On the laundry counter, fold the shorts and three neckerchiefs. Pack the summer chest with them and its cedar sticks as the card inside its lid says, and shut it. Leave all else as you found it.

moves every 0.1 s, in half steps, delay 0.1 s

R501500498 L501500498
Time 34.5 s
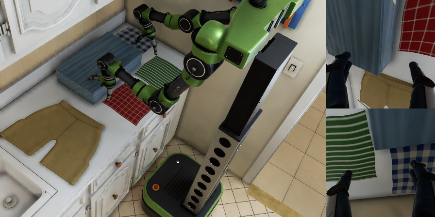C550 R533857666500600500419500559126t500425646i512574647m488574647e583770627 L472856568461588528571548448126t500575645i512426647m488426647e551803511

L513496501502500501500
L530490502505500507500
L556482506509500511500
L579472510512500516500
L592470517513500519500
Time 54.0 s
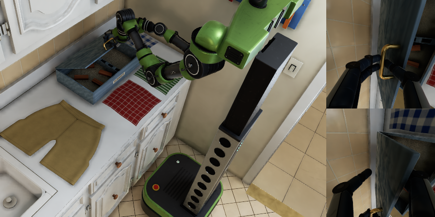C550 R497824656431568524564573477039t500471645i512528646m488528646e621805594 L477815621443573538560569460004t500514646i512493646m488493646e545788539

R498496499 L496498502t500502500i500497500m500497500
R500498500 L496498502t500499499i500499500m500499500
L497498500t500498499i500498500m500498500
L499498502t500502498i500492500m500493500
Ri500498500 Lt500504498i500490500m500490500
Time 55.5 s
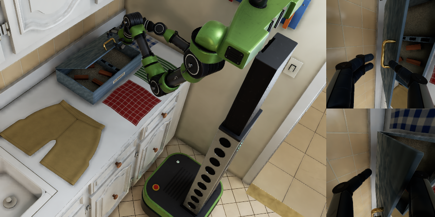C550 R497824656431568524564573477040t500471645i512530647m488528646e621805594 L485807613440563549549578461034t500527646i512475647m488476647e554798527

Ri500495499 L524498430511516512500t500503500i500496500m500496500
R501500498 L521498425511516512500t500503500m500497500
Ri500495499 L517500417511516512500t500503500i500496500m500497500
L515502410509518511500t500504500i500496500m500496500
Ri500494499 L514502408509516511500
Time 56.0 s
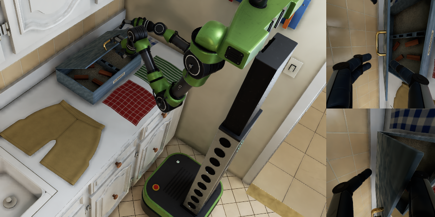C550 R497824656431568524564573477040t500471645i512529647m488528646e621805594 L489806597442553561538585462043t500531646i512470647m488470647e563806509

L512502417508514509500t500503500i500497500m500497500
L510502434506510508500
Ri500494499 L504500459
hold
hold
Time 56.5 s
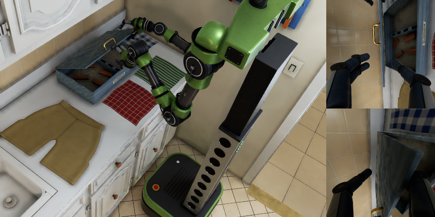C550 R497824656431568524564573477039t500471645i512529647m488528646e621805594 L491806583444547569529588463050t500534646i512467647m488467647e570808499

L501502498500500500500
hold
Ri500494498
R499494502
R495488503
R489478506i500494499
R484472510
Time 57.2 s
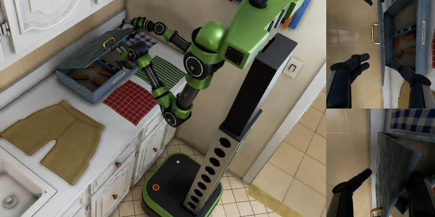C550 R496822656431568524564573477039t500471645i512527646m488528646e619805595 L491806582444547569529588463050t500534646i512467647m488467647e570808499

R480464514i500495499
R476460516
R470458519i500495499
R465456522
R462458525
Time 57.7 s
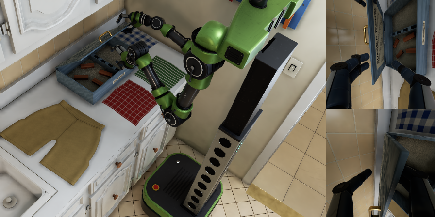C550 R491814660431568524564573477039t500471645i512527646m488528646e613802599 L491806583444547569529588463050t500534646i512467647m488467647e570808499

R461458527
R459460528
R458462527i500496499
R457466528
R455470530
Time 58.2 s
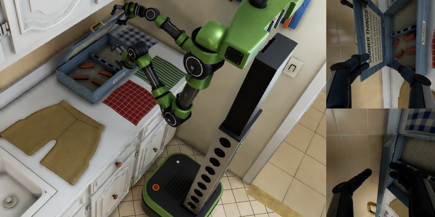C550 R481806666431568524564573477039t500471645i512527646m488528646e602796605 L491806582444547569529588463050t500534646i512467647m488467647e570808499

R454474531
R453476533
R454480531i500497500
R457484528
R461488527i500498500
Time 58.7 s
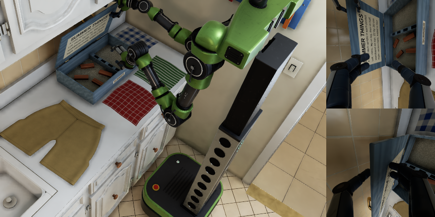C550 R470800673431568524564573477038t500471645i512526646m488528646e592787612 L491806582444547569529588463050t500534646i512467647m488467647e570808499

R463490524i500499500
R469492520
R474494517
R481496513i500500499
R488498508i500501500
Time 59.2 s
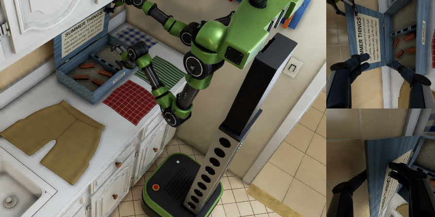C550 R463798679431568524564573477038t500471645i512526647m488528646e586780616 L491806582444547569529588463050t500534646i512467647m488467647e570808499

hold
hold
Ri500501500
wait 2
R500500500
R497500503
R495500503
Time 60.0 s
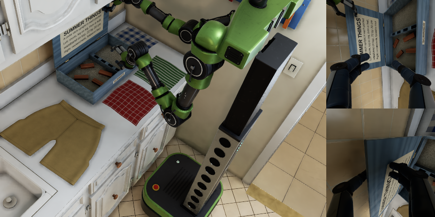C550 R461798680431568524564573477039t500471645i512528646m488528646e584779617 L491806582444547569529588463050t500534646i512467647m488467647e570808499

R493500505
R493500505
R493500505
R493500505
R493500505
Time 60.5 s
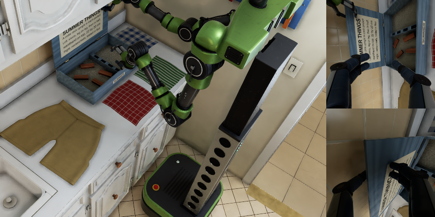C550 R459798681431568524564573477039t500471645i512528646m488528646e583776618 L491806582444547569529588463050t500534646i512467647m488467647e570808499

R493500505
R493500505
R493500505
R493500505i500500501
R493500505
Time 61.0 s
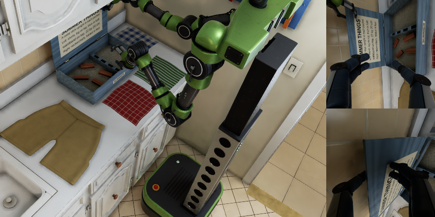C550 R457798682431568524564573477040t500471645i512528646m488528646e581773619 L491806582444547569529588463050t500534646i512467647m488467647e570808499

R493500505
R493500505i500499500
R493500505
R493500505i500498499
R493500505
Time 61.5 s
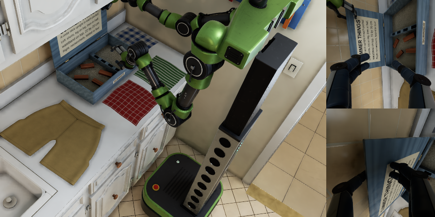C550 R455798684431568524565573477041t500470645i512529647m488528646e578770621 L491806582444547569529588463050t500534646i512467647m488467647e570808499

R493500505i500497499
R504500498
Ri500495500
hold
Ri500495500
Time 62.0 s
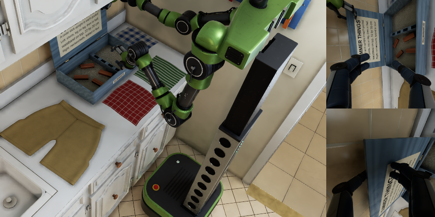C550 R455798684431569524565573477041t500470645i512530647m488528646e578769621 L491806582444547569529588463050t500534646i512467647m488467647e570808499

R503500497
Ri500494499
Rt500497500i500498499m500503500
R503496497
R503492497t500492500i500503499m500507500
R504488495t500494500i500504500
R505488497t500494500i500507500m500506500
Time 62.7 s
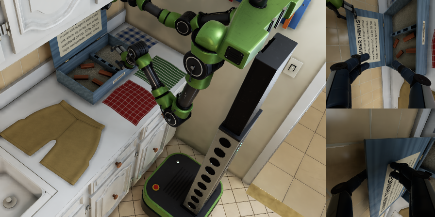C550 R455798684431568524564573477048t500465645i512530646m488532646e578770621 L491806583444547569529588463050t500534646i512467647m488467647e570808499

R507486495t500495500i500508500m500506500
R505486497t500495500i500508500m500506500
R505488497t500495500i500507500m500506500
R503490497t500495500i500506500m500506500
R503492497
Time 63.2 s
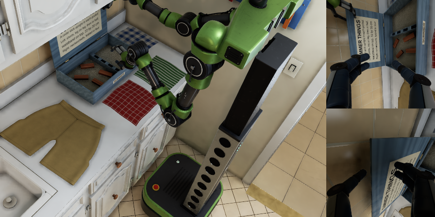C550 R456795683431568524564573477065t500458645i512540646m488540646e579771620 L491806582444547569529588463050t500534646i512467647m488467647e570808499

R509494492t500495500i500505500m500505500
R523494483m500504500
R543496469t500494500i500506500m500506500
R566498452t500494500i500507500m500506500
R582500439t500495500m500506500
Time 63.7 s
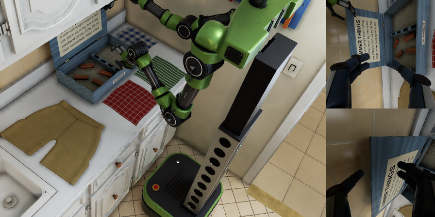C550 R460794680431568524564573478078t500451645i512547646m488547646e585779616 L491806582445547569530588463050t500534646i512467647m488467647e570808499

R591504433500500503500t500494500i500507500m500507500
R593508430502500504500t500495500
R590514430502502504500t500493500i500507500m500507500
R589518429502502504500
R589524429502502504500t500493500i500507500m500507500
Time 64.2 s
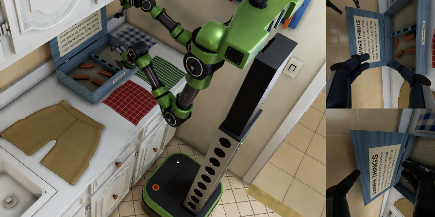C550 R479795666430566525563575478096t500443646i512556647m488556647e603796604 L491806582445547569529588463050t500534646i512467647m488467647e570808499

R589528429502500504500
R588534430502500504500t500493500i500507500m500507500
R586538429502500504500
R585544428502502504500t500494500i500507500m500507500
R583548429502502504500t500495500i500506500m500505500
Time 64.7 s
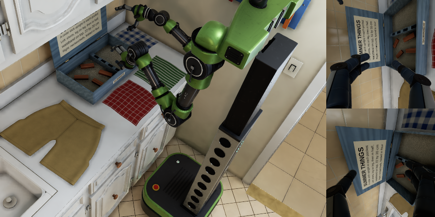C550 R498801651428564527560577478114t500434646i512565647m488565647e624806591 L491806582445547569529588463050t500534646i512467647m488467647e570808499

R583552429t500494500i500506500m500506500
R576552434502500504500t500494500i500505500m500505500
R563546443m500504500
R546536460i500502500
R525522477
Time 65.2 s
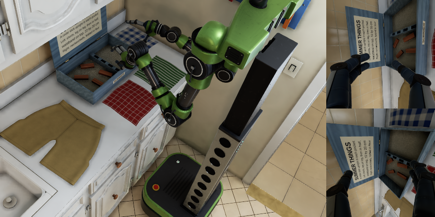C550 R515812637426561528558579479126t500425645i512574646m488574646e643809580 L491806582444547569529588463050t500534646i512467647m488467647e570808499

hold
hold
hold
hold
Lt500501500i500499500m500499500
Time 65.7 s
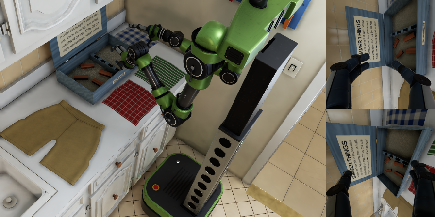C550 R517814635426561528558579479126t500425645i512574646m488574647e645809580 L491806582444547569529588463050t500534646i512467647m488467647e570808499

Lt500510502i500491502m500490502
Lt500524503i500476503m500476503
Lt500533501i500470501m500470501
Lt500530498i500472498m500472498
Lt500520497i500479497m500479497
hold
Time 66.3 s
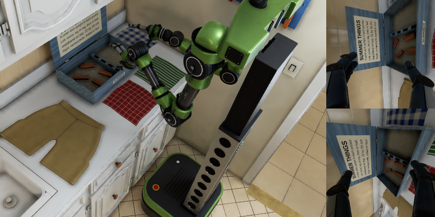C550 R516814635426561528558579479126t500425645i512574646m488574647e645809580 L491806582444547569529588463121t500571647i512433648m488432648e570808499

hold
hold
R503506497503500500500t500502501i500498501m500499501 L499506502500494497500t500499500i500501500m500501500
R502512494505498497500t500508503i500494502m500494502 L496512505499486492500t500495502i500504501m500504501
R501518490510494495500t500505500i500495500m500495500 L491520511499478486500t500499500i500501500m500501500
R501522487512490492500 L487524512499470480500t500496501i500503501m500503501
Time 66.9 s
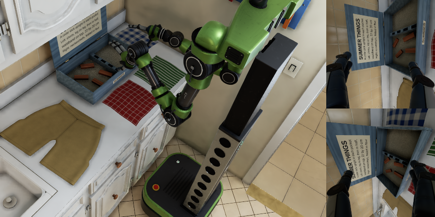C550 R517815635427562529559579481125t500429647i512571647m488571648e645809579 L490807583442549566534587465126t500572647i512428647m488428647e569808500

R500526484514490491500t500501498i500498499m500498499 L484528512499466477500t500498499i500503499m500503499
R500526484515488492500t500506499i500493499m500494499 L484528512497462479500t500501500i500500499m500500499
R499524483514488493500t500504500i500496500m500496500 L486528509497462479500t500497501i500502501m500502501
R499522483515488495500t500507500i500493500m500493500 L486526509496462480500t500497499i500504499m500504499
R499522483515490495500i500495500 L488526508496462480500t500498499i500504500m500504500
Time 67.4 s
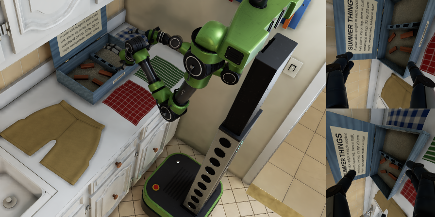C550 R516820632428563529564576494111t500435646i512563647m488564647e646809579 L486813585436559548555580476123t500570647i512430647m488430647e563806507

R500520484515490495500t500508500i500491500m500492500 L488524508495462482500t500496498
R499518486517488496500t500502500i500498500m500498500 L489524509495460482500t500497499i500503499m500504499
R499518486517488496500t500512501i500491501m500491501 L489524506495460485500t500496500i500504500
R499518486515490498500t500505500i500494500m500495500 L491524508495460485500t500495500i500504500m500504500
R499516486517490499500t500510500i500489500m500489500 L492524506492460485500t500495500i500505500m500505500
